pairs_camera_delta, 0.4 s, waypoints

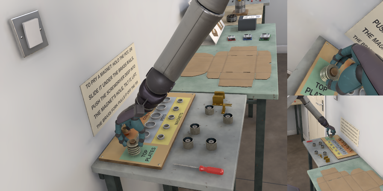R -34 143 881, 15 88 45, -92 -4 39, 33, tips 15 21 124, 24 69 125, 6 69 125, -11 43 56, -22 42 51. Base. Camera 554, -15 -88 -44

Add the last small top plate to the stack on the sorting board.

position x=+0 y=+0 z=+0 rotation rx=+0.0 ry=+0.2 rz=+0.0 grip=+7 thumb thumb_x=+0 thumb_y=-5 thumb_z=+0 index index_x=+0 index_y=+5 index_z=+0 middle middle_x=+0 middle_y=+5 middle_z=+0 ring ring_x=+1 ring_y=+0 ring_z=+1 little little_x=+0 little_y=+0 little_z=+0 | base forward=+0 left=+0 turn_left=+0.0
